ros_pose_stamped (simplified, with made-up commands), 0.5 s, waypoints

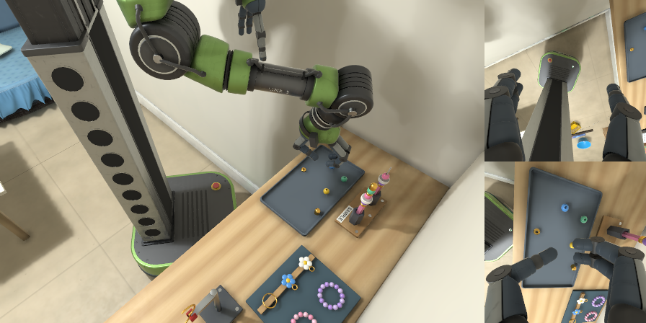R 450 -276 86, 24 -4 -97, 80 -55 22, 20, tips 0 -19 129, 12 18 131, -12 18 131. L 318 24 255, 2 -2 -100, 18 -98 2, 126, tips 0 75 145, 12 -74 147, -12 -74 147. Base. Camera 202 -733 669, 6 64 -77, 99 -13 -3
right_pose: {position: {x: 0.4501, y: -0.2762, z: 0.0861}, orientation: {x: 0.876, y: 0.466, z: 0.098, w: 0.076}}
right_gripper: {position: 0.0204}
right_thumb: {thumb_x: 0.0000, thumb_y: -0.0193, thumb_z: 0.1293}
right_index: {index_x: 0.0115, index_y: 0.0183, index_z: 0.1305}
right_middle: {middle_x: -0.0115, middle_y: 0.0181, middle_z: 0.1308}
left_pose: {position: {x: 0.3183, y: 0.0237, z: 0.2554}, orientation: {x: 0.996, y: 0.089, z: 0.011, w: 0.009}}
left_gripper: {position: 0.1261}
left_thumb: {thumb_x: 0.0000, thumb_y: 0.0752, thumb_z: 0.1454}
left_index: {index_x: 0.0115, index_y: -0.0741, index_z: 0.1465}
left_middle: {middle_x: -0.0115, middle_y: -0.0741, middle_z: 0.1465}
base: {forward: 0.0000, left: 0.0000, turn_left: 0.000}

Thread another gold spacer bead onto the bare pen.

right_pose: {position: {x: 0.4213, y: -0.2448, z: 0.0323}, orientation: {x: 0.739, y: 0.673, z: -0.028, w: -0.028}}
right_gripper: {position: 0.0202}
right_thumb: {thumb_x: 0.0000, thumb_y: -0.0194, thumb_z: 0.1292}
right_index: {index_x: 0.0115, index_y: 0.0184, index_z: 0.1305}
right_middle: {middle_x: -0.0115, middle_y: 0.0182, middle_z: 0.1307}
left_pose: {position: {x: 0.3185, y: 0.0239, z: 0.2553}, orientation: {x: 0.996, y: 0.089, z: 0.011, w: 0.009}}
base: {forward: 0.0001, left: 0.0000, turn_left: 0.000}
